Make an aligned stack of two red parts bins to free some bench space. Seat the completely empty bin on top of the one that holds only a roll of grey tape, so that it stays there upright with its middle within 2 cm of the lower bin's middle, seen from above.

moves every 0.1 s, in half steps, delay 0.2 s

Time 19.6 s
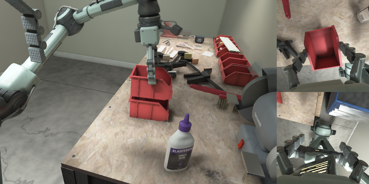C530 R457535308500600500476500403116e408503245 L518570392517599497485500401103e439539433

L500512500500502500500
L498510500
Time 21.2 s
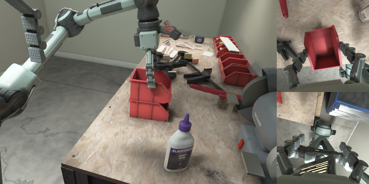C530 R457535308500600500476500403116e408503245 L518573392517599497485500401104e438540434

L500498502
L498490502
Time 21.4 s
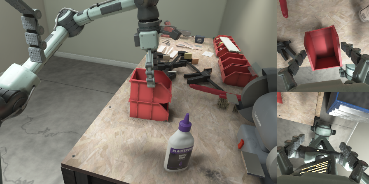C530 R457535308500600500476500403116e408503245 L518573392517599497485500401116e438540434

L490474501
L476454496
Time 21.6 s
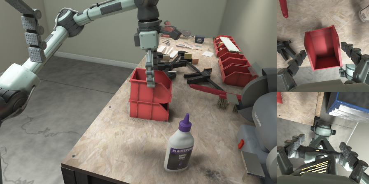C530 R457535308500600500476500403116e408503245 L518573392517599497485500401116e438540434

L457446491
L431450485
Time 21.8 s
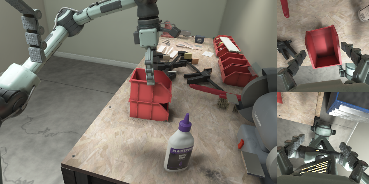C530 R457535308500600500476500403116e408503245 L517569392517599497485500401116e437538434

L415460482
L417470482
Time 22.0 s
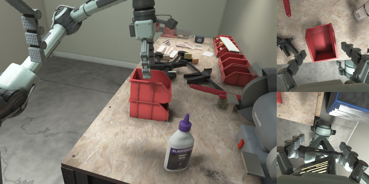C530 R457535308500600500476500403116e408503245 L513564391517598497485500401116e436538434

L433478485
L455486489
